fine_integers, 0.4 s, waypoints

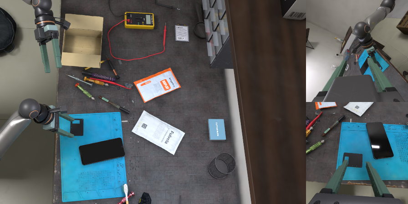R 606 -155 45, 56 -1 -83, -1 -100 0, 53. L 548 -2 242, 18 -95 -26, -58 11 -81, 61. Camera 652 -666 1574, 16 37 -91, 99 -5 16
60634,-15495,4538,29985,-80,9211,5300,54754,-221,24242,8720,-21607,17446,6100

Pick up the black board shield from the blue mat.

61807,-15086,1189,30010,51,9219,5300,54742,-211,24249,8714,-21613,17446,6100
